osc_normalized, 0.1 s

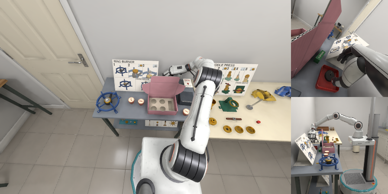R 723 -31 110, 2 29 -96, 7 96 29, 74, tips 21 18 177, 34 114 178, 9 114 178, -14 57 87, -31 57 78. Base. Camera 16 159 829, 58 3 -81, 5 -100 0

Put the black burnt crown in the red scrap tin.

[-0.015, -0.050, 0.130, 0.000, 0.000, 0.000, -0.17, 0.000, 0.000, 0.000, 0.000, 0.000, 0.000, 0.000, 0.000, 0.000, 0.000, 0.000, 0.000, 0.000, 0.000, 0.000, 0.000, 0.000, 0.000]
